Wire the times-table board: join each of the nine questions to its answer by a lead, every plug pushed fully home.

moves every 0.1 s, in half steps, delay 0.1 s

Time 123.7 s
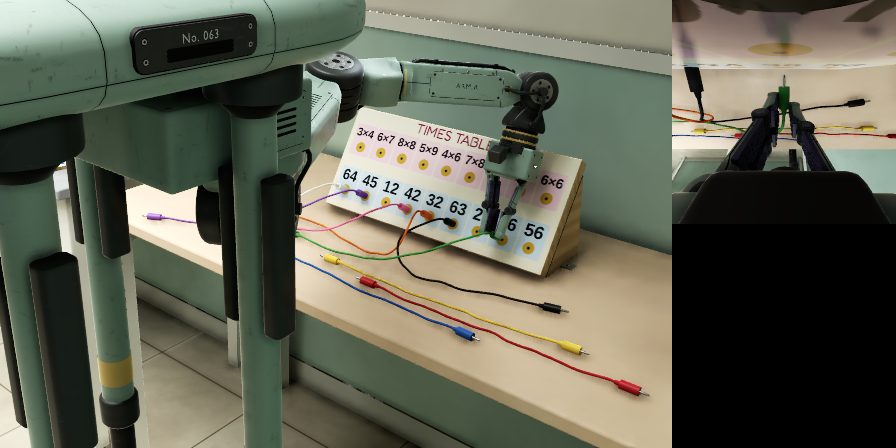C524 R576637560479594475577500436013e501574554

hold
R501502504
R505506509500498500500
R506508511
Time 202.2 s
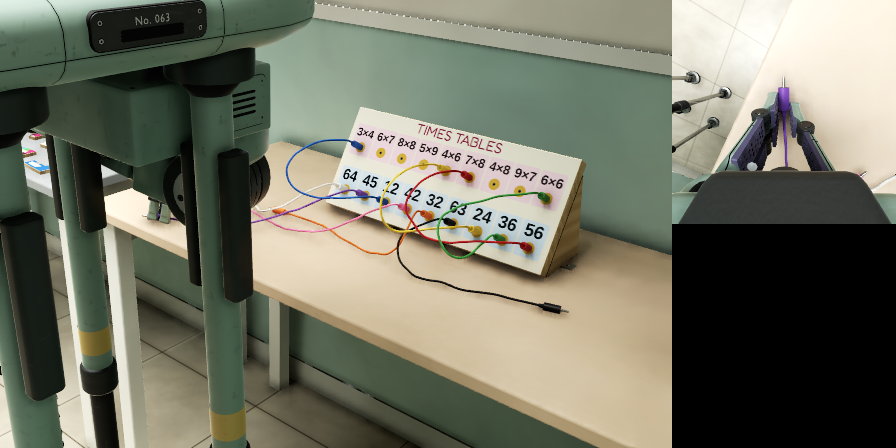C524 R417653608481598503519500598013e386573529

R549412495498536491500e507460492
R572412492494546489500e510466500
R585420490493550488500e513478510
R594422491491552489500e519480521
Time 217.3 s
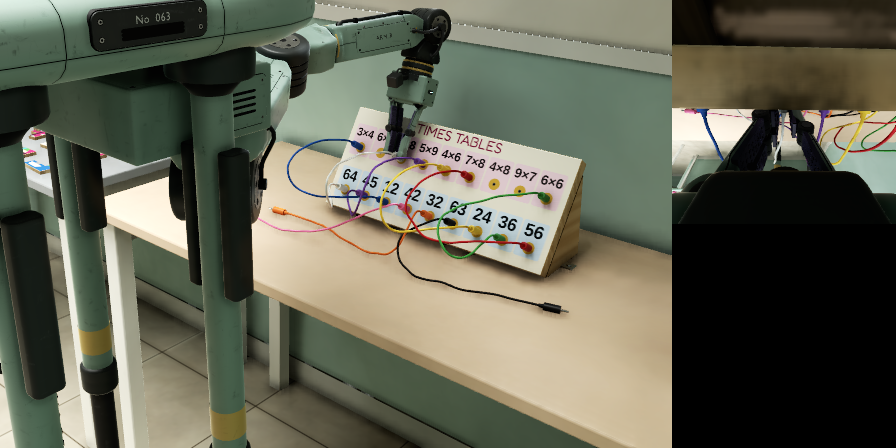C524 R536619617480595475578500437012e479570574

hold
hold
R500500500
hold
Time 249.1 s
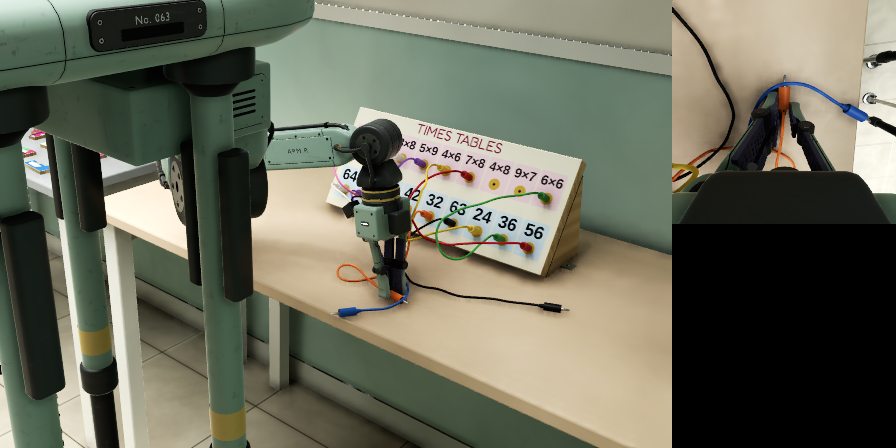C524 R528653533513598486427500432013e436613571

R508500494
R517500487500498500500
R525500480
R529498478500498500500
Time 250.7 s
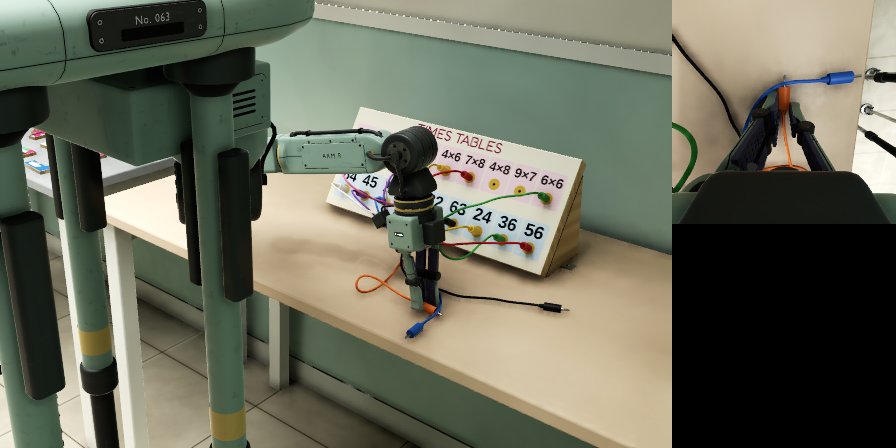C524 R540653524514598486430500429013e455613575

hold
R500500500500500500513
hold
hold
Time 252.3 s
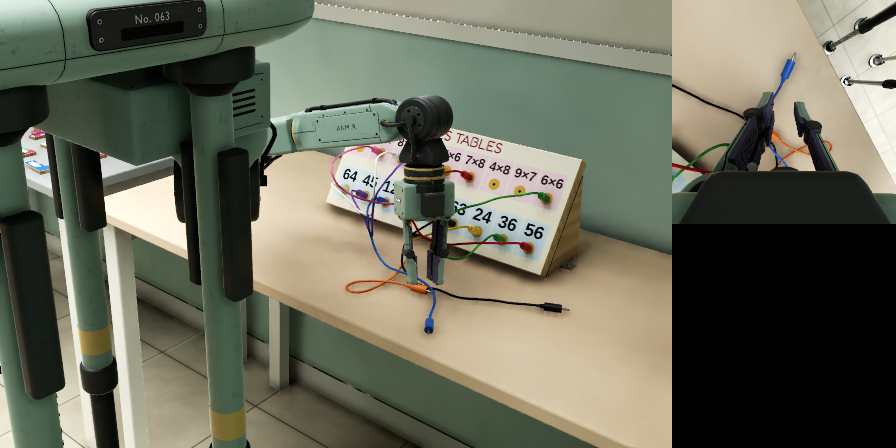C524 R540640521504598481402500480026e462606577

R498488468500562500500e538454504
R499496466500562500500e541478501
R497502467500562500500e548494496
R497504467500558500500e539470498
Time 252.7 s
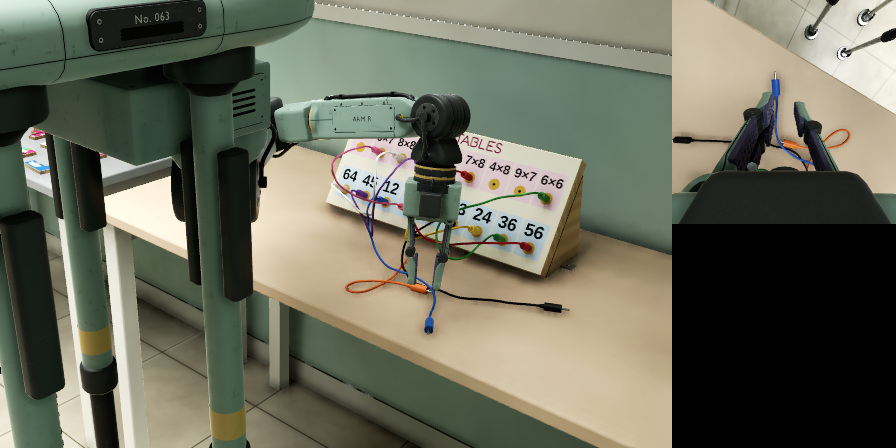C524 R540638514495598482403500526026e470599578

R498502471500552500500e538468496
R499502476500544500500e532482496
R498504481498534501500
R499502488500520500500
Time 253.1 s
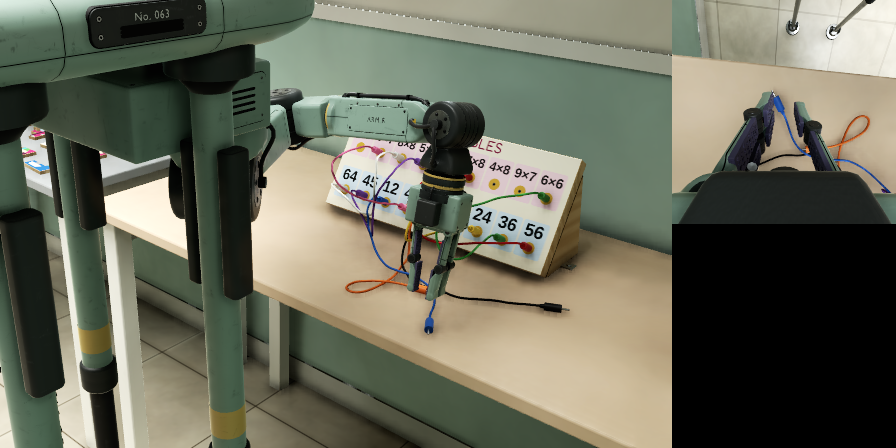C524 R539638508489598485419500559026e479594577

hold
hold
hold
R505504506500484500500
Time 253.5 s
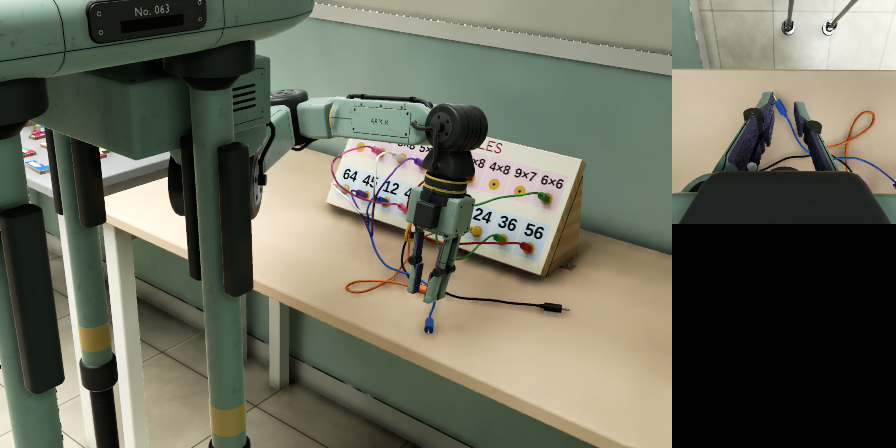C524 R539639507488598486423500564026e481594576

R511516514500468500500
R514530522499452498500
R514540525499442498500
R512544519500446500500e467518503
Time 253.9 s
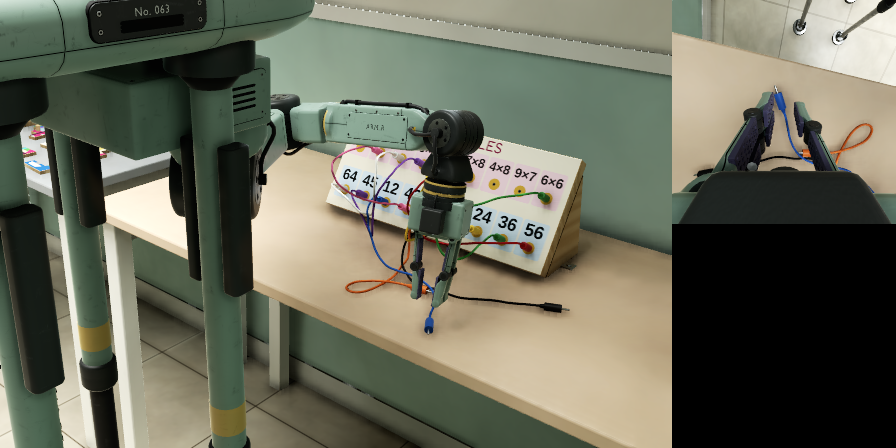C524 R541643511492598483409500541026e477596577

R509544511500458500500e477514500
R504540505500476500500
R500534503
R500518500
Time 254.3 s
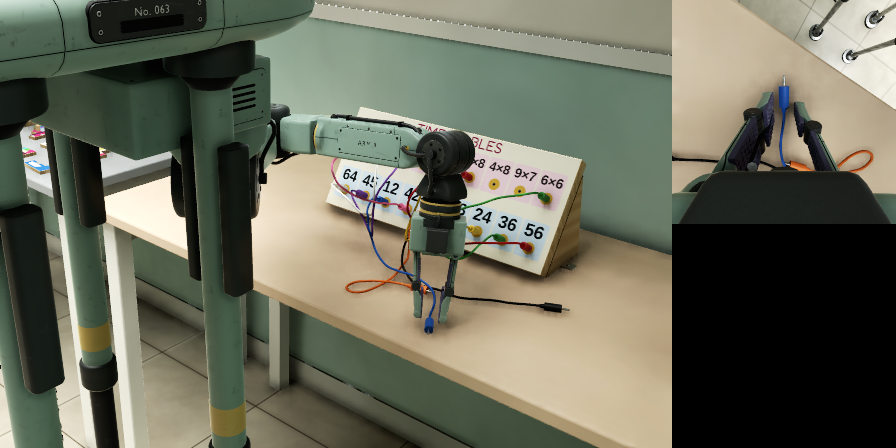C524 R543652513496598481401500517026e472601577

R500506500
hold
hold
R500500500500500500474
hold
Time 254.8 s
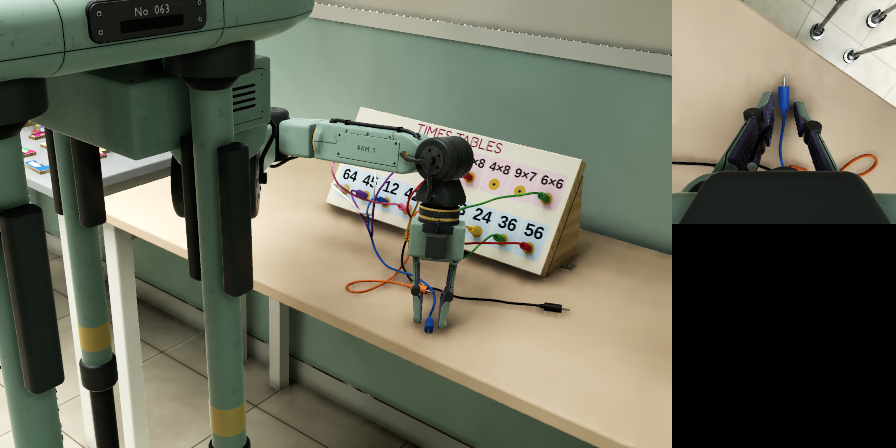C524 R543654513497598481401500517026e471602577

hold
hold
hold
hold
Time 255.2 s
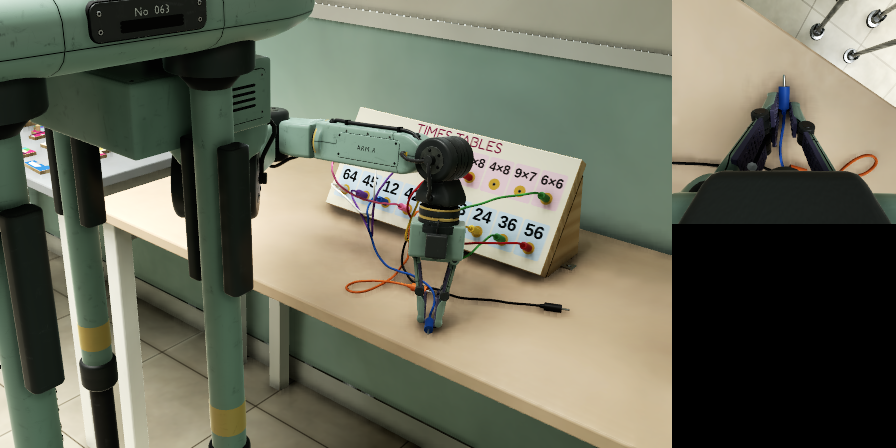C524 R543654513497598481401500517013e471602577

hold
hold
R500484500
R498454501
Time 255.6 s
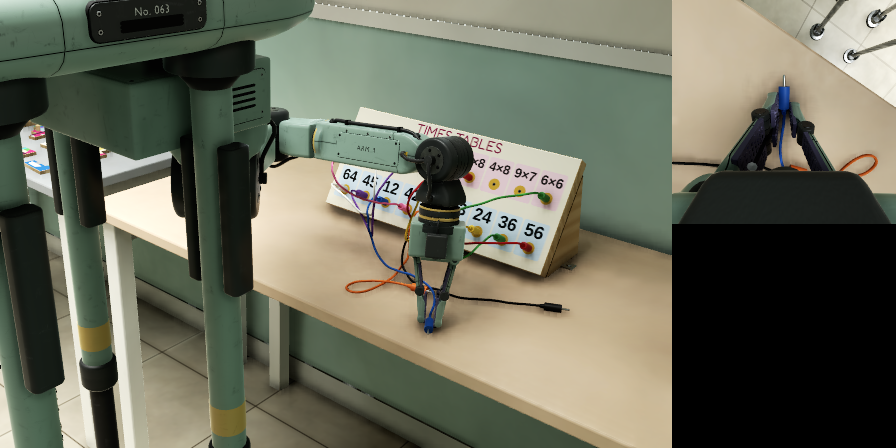C524 R543654513497598481401500517013e471602577

R485426507503486500500
R464406515507466500500e464440505
R444400528510450500500e432428504
R428412538510446503500e410434498
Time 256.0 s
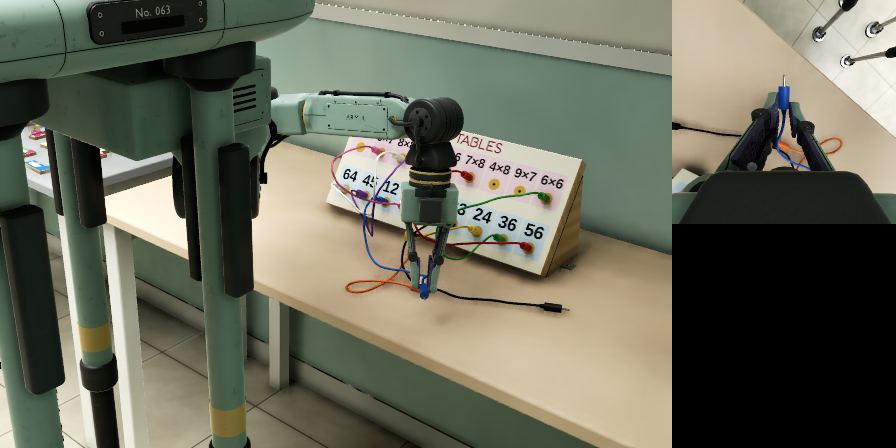C524 R538637515501599485400501500013e468594578

R417430549511444504500e391446490
R406450562509444505500e373462479
R401466571509444505500e362476465
R401480574509444508500e352454445
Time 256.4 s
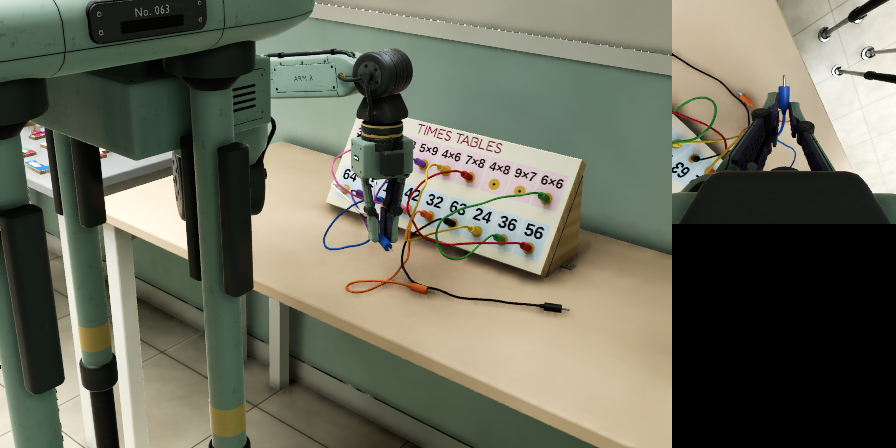C524 R520623527504600493408501461013e444583576

R399486575510444510500e356450431
R402486576509446508500e373468424
R405486583507444510500e385454412
R413484587507444510500e411450417
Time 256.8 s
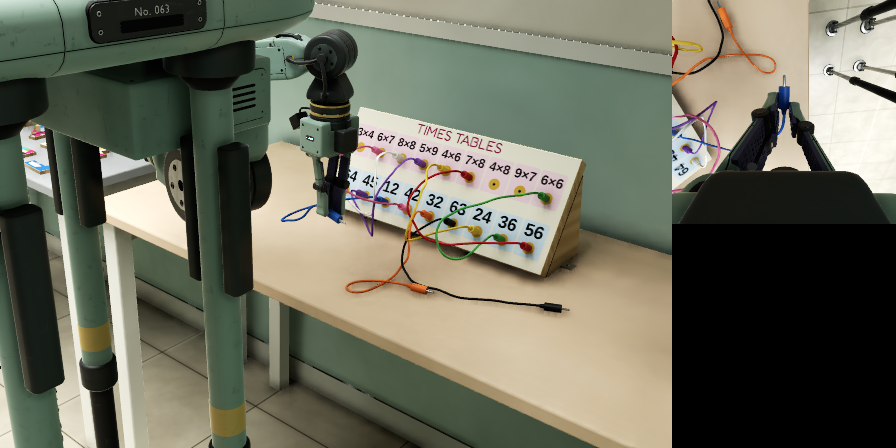C524 R499620543500600500431500427013e414575562

R419478595507444512500e435460432
R427474602507444512500e460442438
R436474607504444512500e483432452
R446472607504446512500e503448478
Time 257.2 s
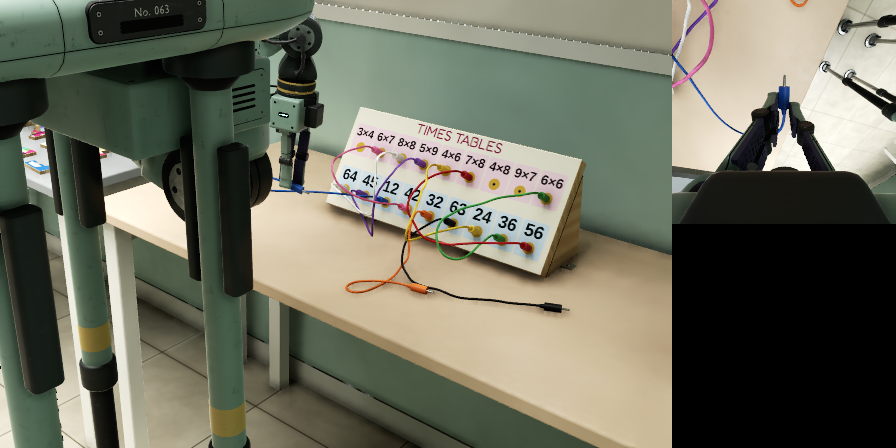C524 R482615563492600502467499406013e399565546

R464472611504446512500e525464509
R487476618504446512500e549480541
R521482615503446513500
R553490608500446513500
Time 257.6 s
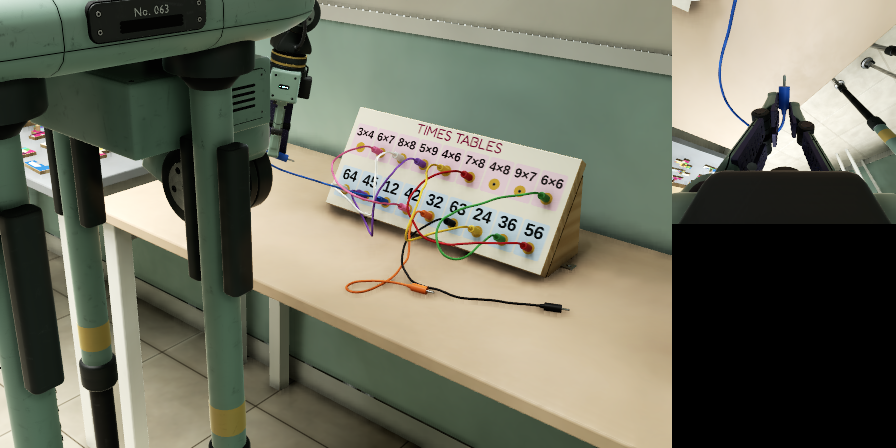C524 R476609587484599498507499400013e404557547

R575494601500444513500
R585498594500444513500e626494572
R588502589499446511500e635496560
R591504589497446510500e644506553
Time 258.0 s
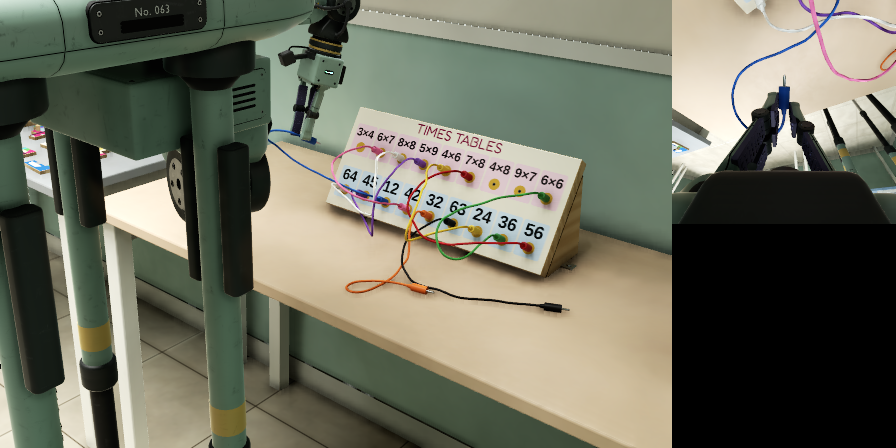C524 R491608608477596487547499411013e427555563

R582516583499450508500e638524545
R573532575498454507500e629542537
R555540559498466504500
R539534541500484503500
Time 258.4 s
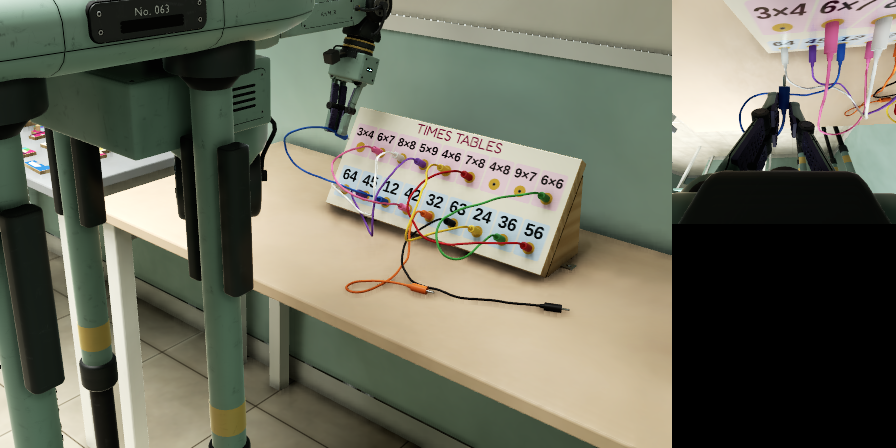C524 R507612625479594475575499433013e457560573

R524522525
hold
R504506502
hold
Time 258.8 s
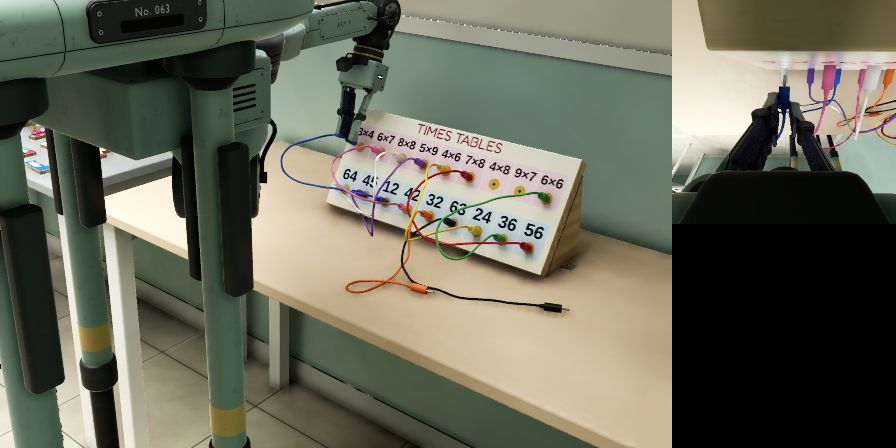C524 R512615629479594474577500436013e468565575

hold
hold
hold
R503504500
R503506500
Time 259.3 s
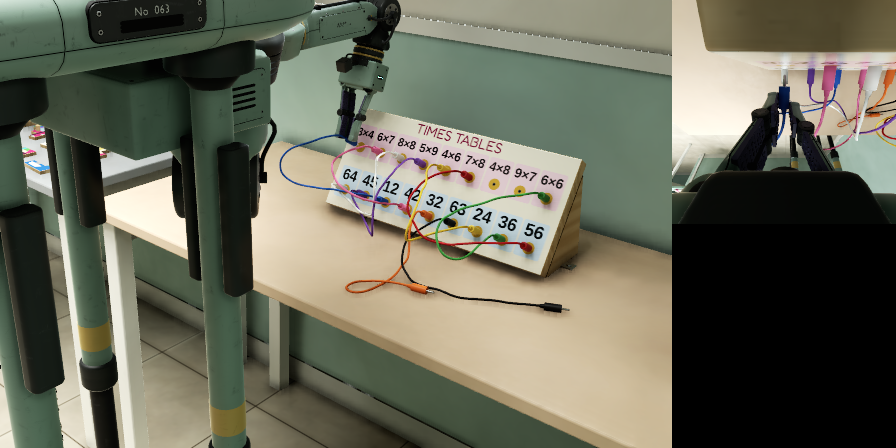C524 R512616629479594474577500436013e468565575

hold
hold
hold
R504504505500498500500
R507506510500496500500
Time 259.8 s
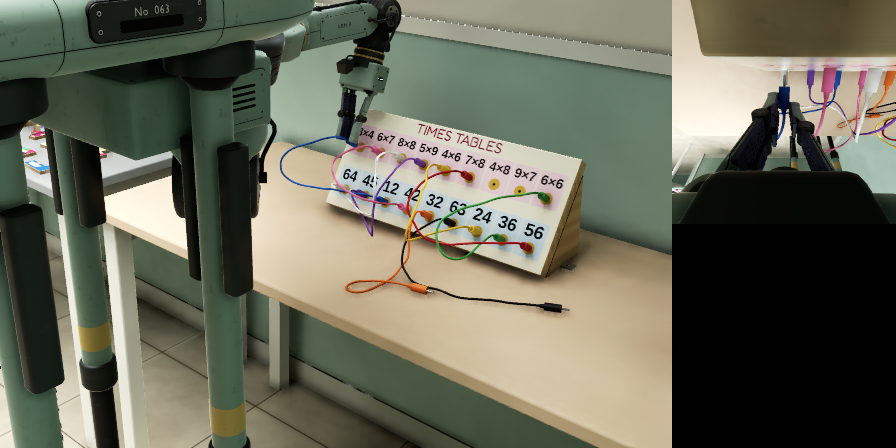C524 R512616629479594474577500436013e468566575

R509508508
R506506505
R505504506
R505504506
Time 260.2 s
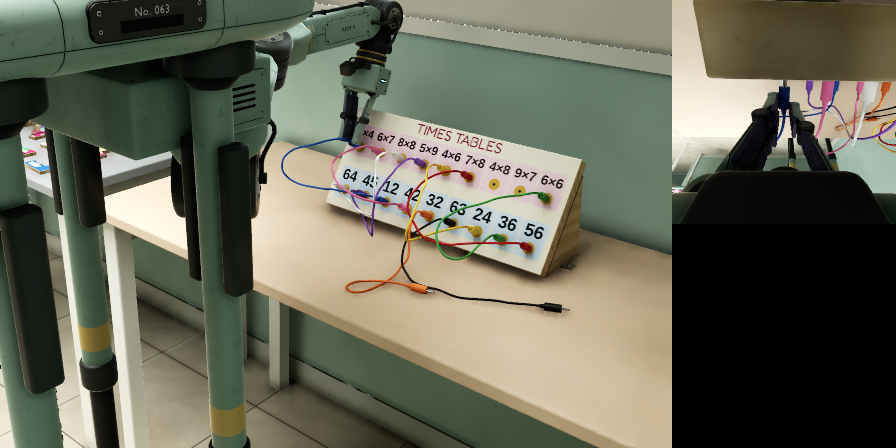C524 R513618631479594474578500437013e471567575

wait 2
R502502503
hold
R504504505
R507506510
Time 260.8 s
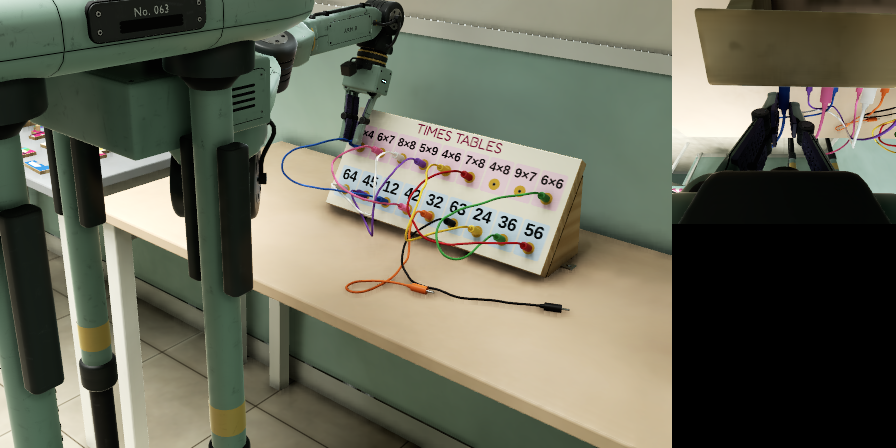C524 R514618631479594474578500437013e473568575

R511510514
R513514517
R516516518
hold
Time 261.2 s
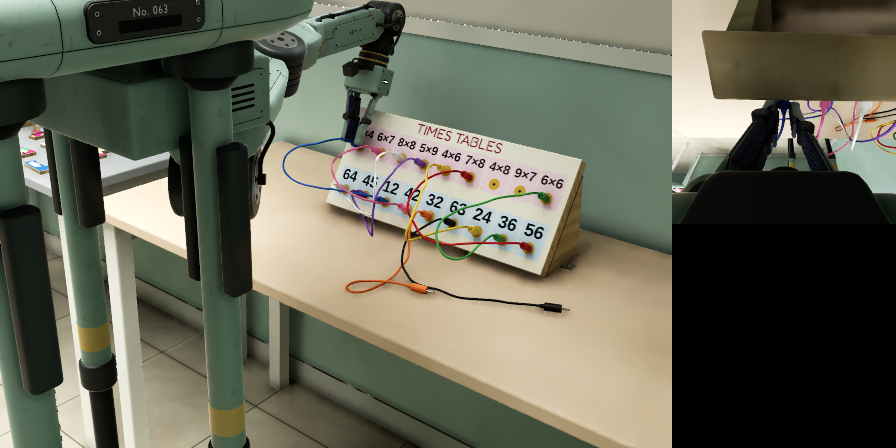C524 R515619633479594473578499438013e478570575

hold
R502506503
R499502498503500498500
R499500498
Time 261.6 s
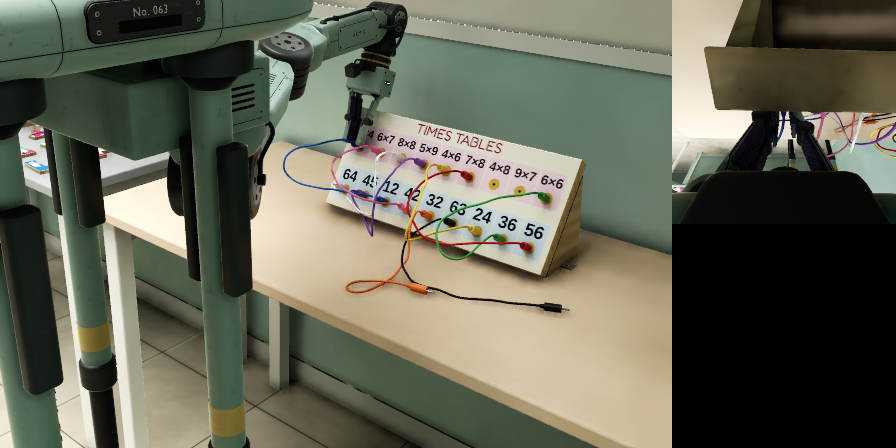C524 R515619633479594473578500438012e479571575

R499500498
hold
hold
R499500498500500500514
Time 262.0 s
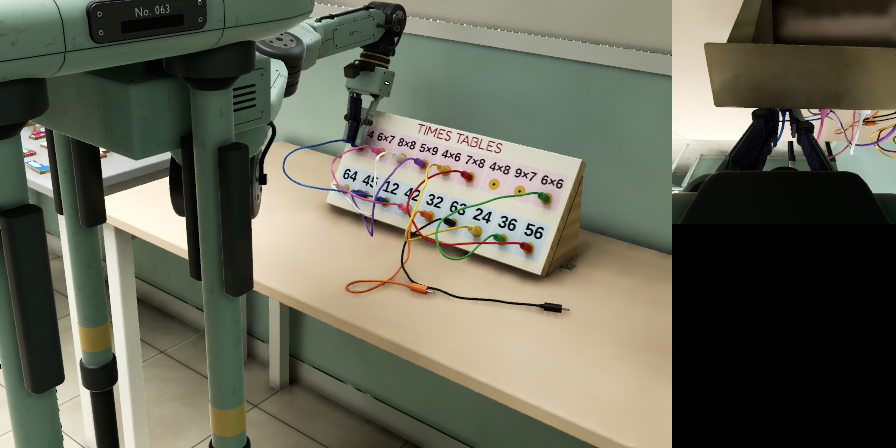C524 R515619633479594474578500438012e477570575

hold
hold
hold
hold
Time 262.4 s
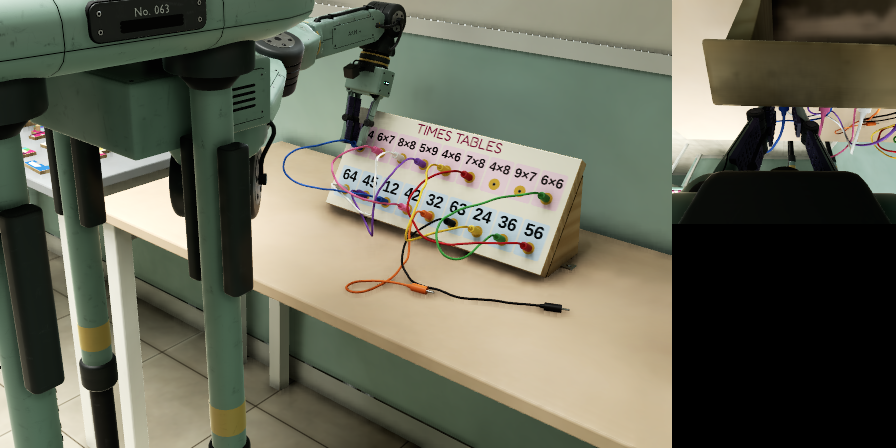C524 R515619633479594474578500438025e476570575

hold
R501484502500502500500
R502454503502508499500
R509430488505518496500e491454489
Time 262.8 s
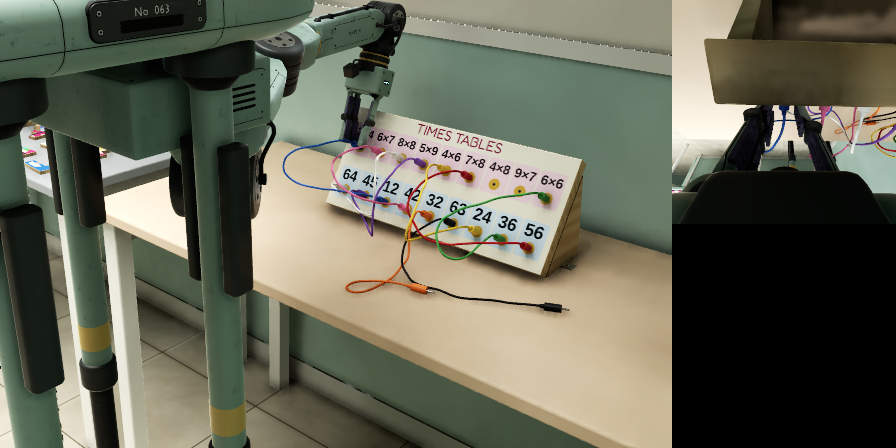C524 R515618633479594474578500437026e477569575

R515418461507530492500e449432486
R517434434508536491500
R517462411509538488500
R518488395507538487500
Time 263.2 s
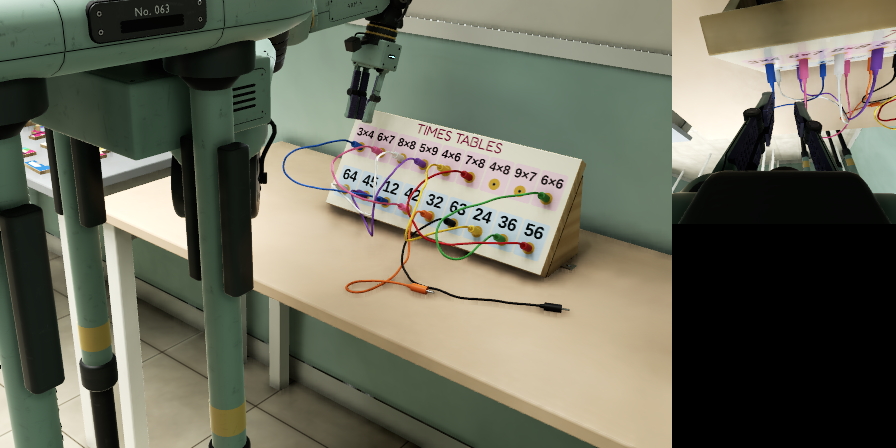C524 R518603626480596483564500424026e468558572

R518498385506540488500e416468479
R520500379505542486500e427472478
R520502376502542486500e437496488
R520502379501542484500e449522499
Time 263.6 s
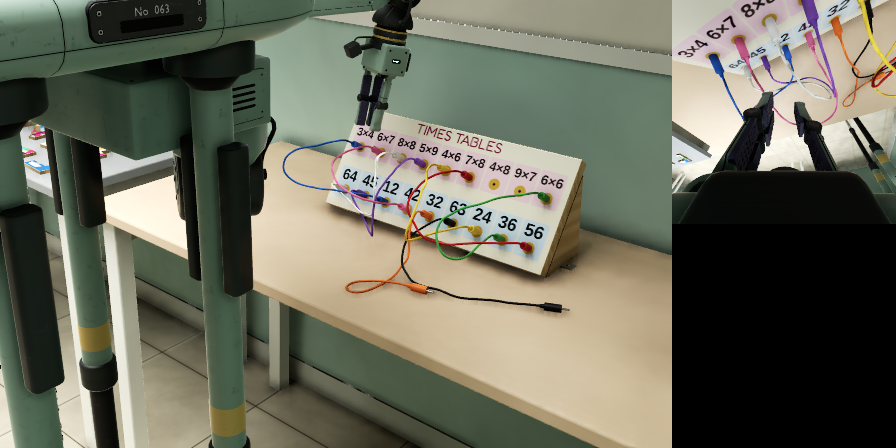C524 R522602602485599495539501408026e449550568

R523500379501544484500
R522500377501544484500
R522500375498544484500
R522500375496544485500e487514503
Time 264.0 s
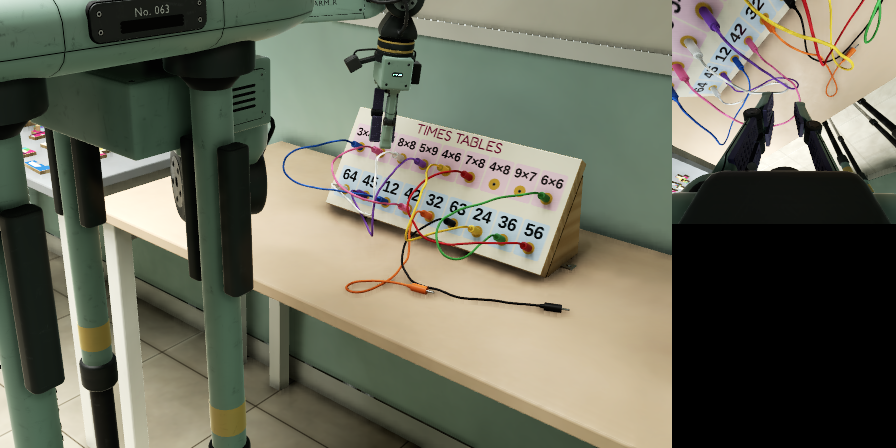C524 R526602576495600501508502400026e440553567

R522502375495544484500e498512504
R522508377495542484500e506518511
R522528385493542485500e513530517
R519550394492542486500
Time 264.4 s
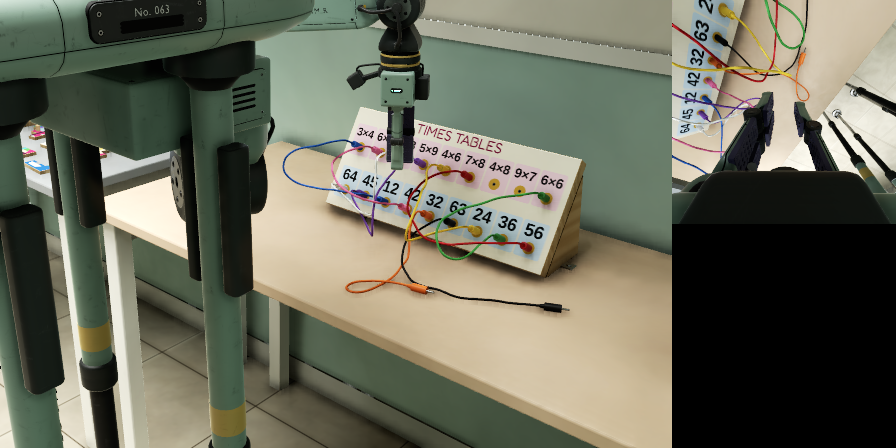C524 R530603550506600500476501403026e439555568

R515568421490540487500
R509576445491534489500
R506566468493526490500e501552514
R505544484495518494500
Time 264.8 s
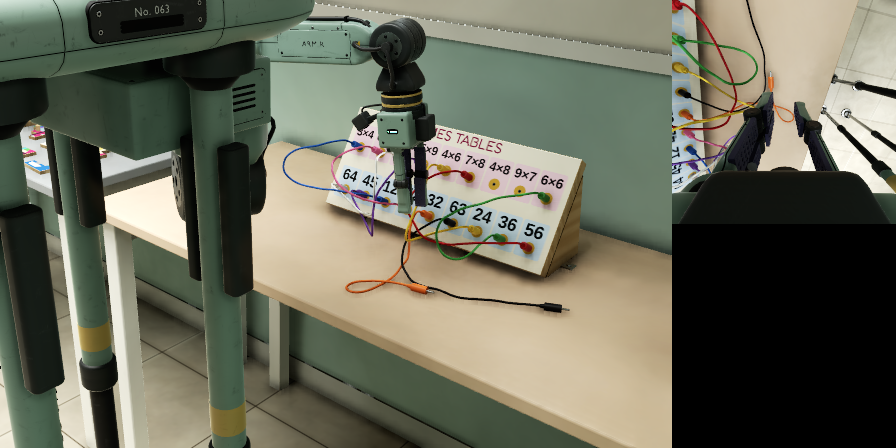C524 R533616532514599492450500414026e443566572

R502522493
hold
hold
R500500500
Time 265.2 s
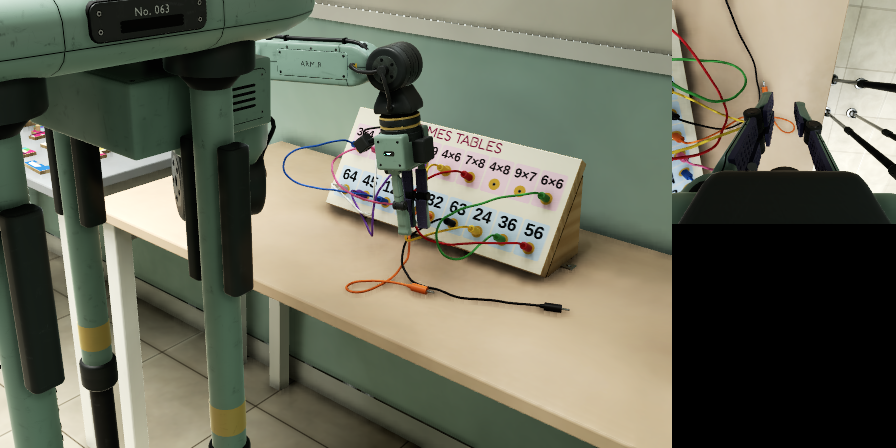C524 R534622530516598489443500418026e442571573

hold
R500504500500500500495
R498520501501498502500
R497538500504496505500
R498556501505494506500
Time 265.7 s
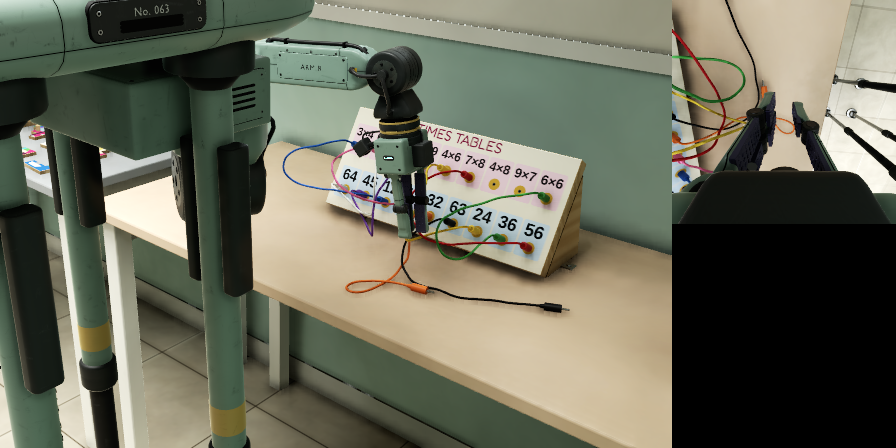C524 R534625530515598490444500417021e442571574

R497566502506492508500
R496568501506492508500e522504506
R497568502505492509500e525504506
R501566512505492509500e528510506
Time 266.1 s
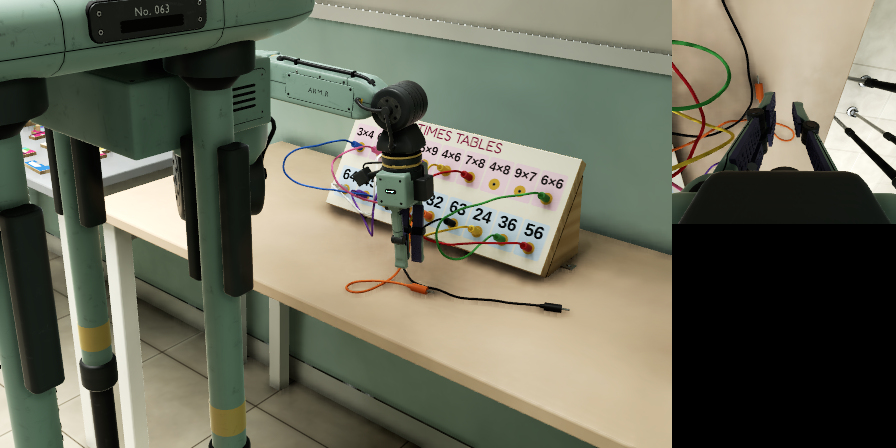C524 R533639530509599494449500414021e446573575

R510556523505494506500
R517538535
R520516540
R520504535500498500500
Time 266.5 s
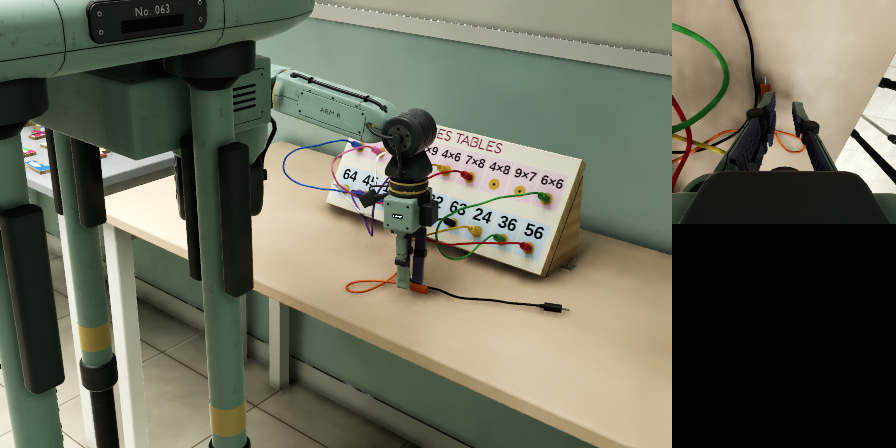C524 R536649536505600497452500413021e451576576

R514502525
R507500512
hold
hold
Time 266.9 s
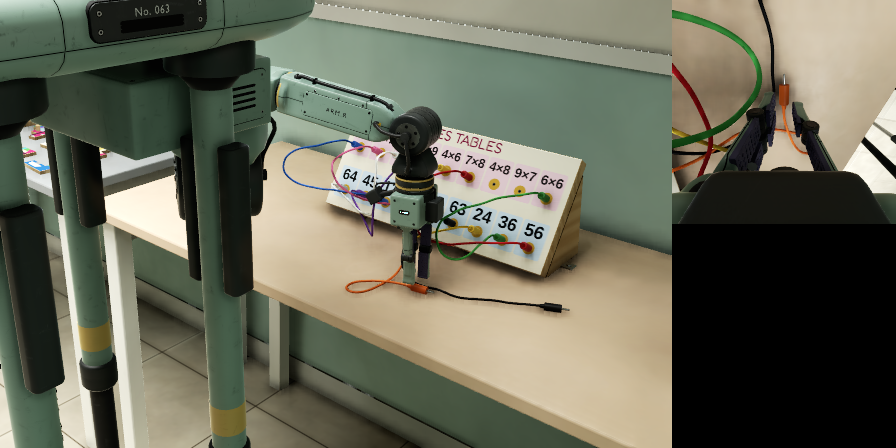C524 R538649541505600497452500412021e452578576

R500500500
R500502500
R500512500
R500522500
R500522500e503502500
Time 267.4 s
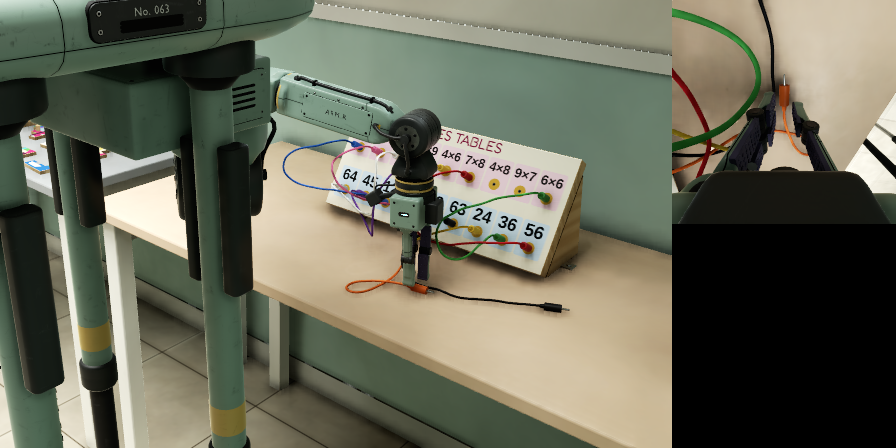C524 R538651541505600497452500412021e452578577

R500516500e503500500
hold
hold
hold
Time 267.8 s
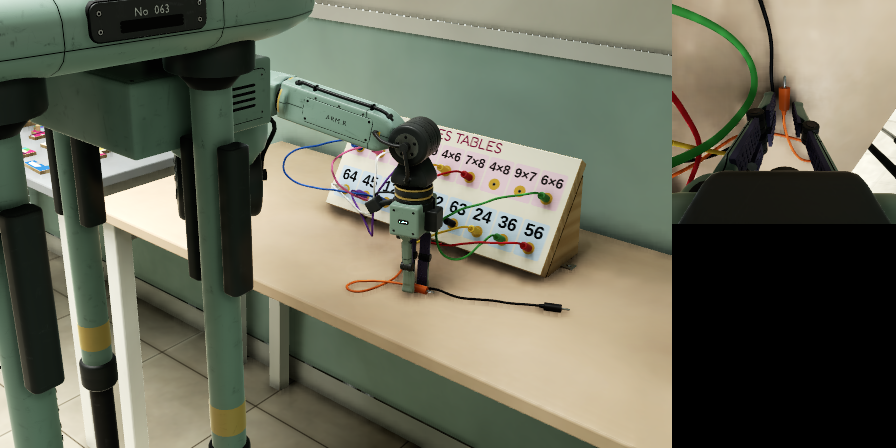C524 R538654541505600497452500412021e452579577

R500502500500500500479
hold
hold
hold
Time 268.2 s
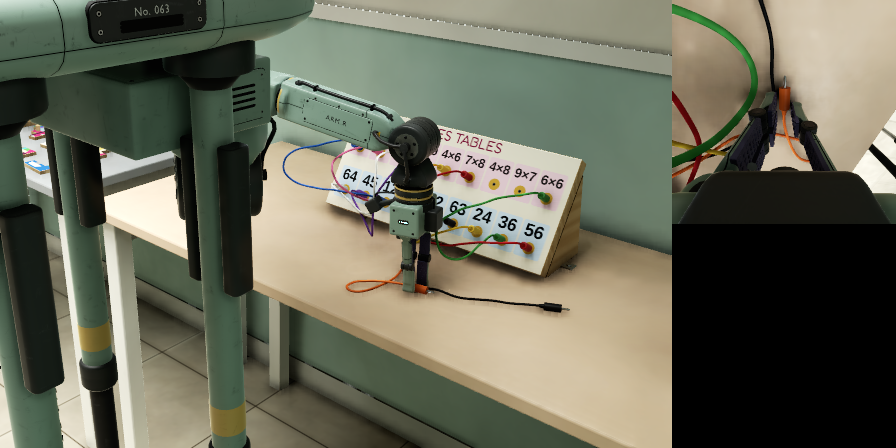C524 R538654541505600497452500412015e452579577

hold
hold
hold
hold
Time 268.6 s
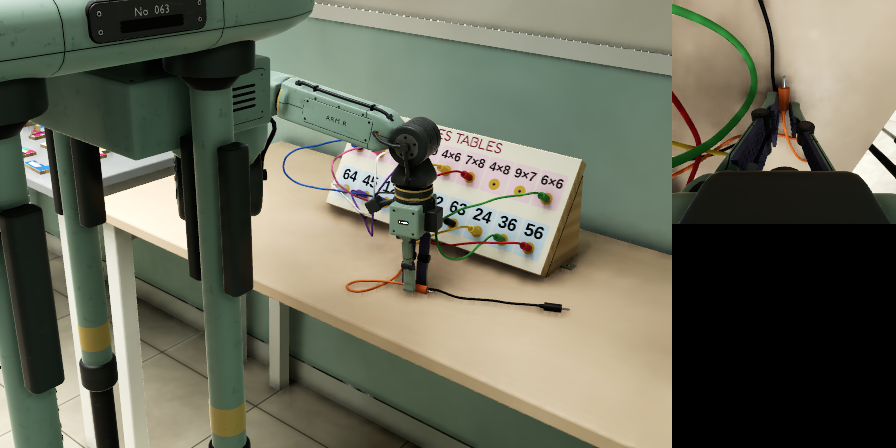C524 R538654541505600497452500412013e452579577

R490480480
R478456459
R468434442501498502500
R466420440501490504500e500446490
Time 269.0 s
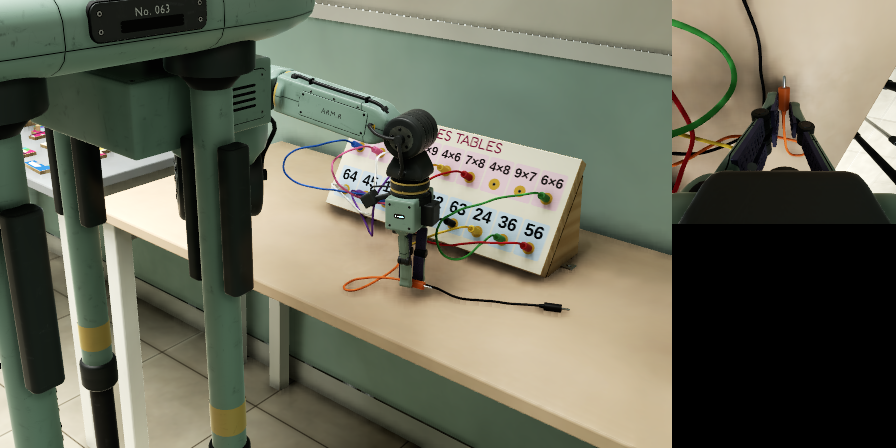C524 R535648535506600498452500412013e451577576

R480398460503472510500e516424485
R494382489505456516500e527412479
R504374505503448520500e539436485
R514378515501446522500e545452486
